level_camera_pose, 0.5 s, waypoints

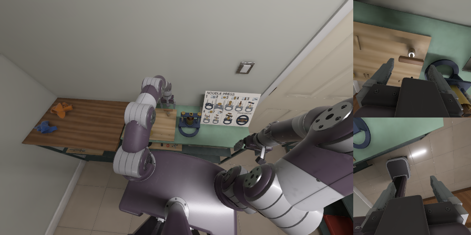R 357 605 171, 0 100 0, 97 0 -23, 94. L -70 790 588, 0 100 -1, 100 0 -8, 94. Camera 936, 0 85 52, 100 0 0
R589651293500600500597500477094 L482697397500600499600500492094

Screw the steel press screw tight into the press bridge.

L482709397
